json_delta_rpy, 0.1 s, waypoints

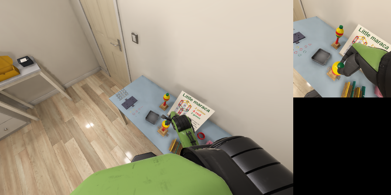R 335 -205 218, 0 29 -96, 75 -64 -19, 9, tips 15 29 124, 15 63 125, 7 44 66, -10 41 58. Base. Head -12 55. Camera 122 -15 863, 56 -12 -82, -21 -98 0

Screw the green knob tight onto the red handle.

{"arm": {"position": {"x": -2.6, "y": -1.0, "z": 0.3}, "rotation": {"roll": 9.6, "pitch": -6.5, "yaw": -13.9}, "grip": 0.00, "thumb": {"thumb_x": 1.6, "thumb_y": 15.4, "thumb_z": -4.5}, "index": {"index_x": 2.2, "index_y": -15.0, "index_z": -4.8}, "middle": {"middle_x": 0.0, "middle_y": 0.0, "middle_z": -1.5}, "ring": {"ring_x": 0.0, "ring_y": 0.5, "ring_z": -1.1}}, "head": {"pan": -0.9, "tilt": 0.1}}
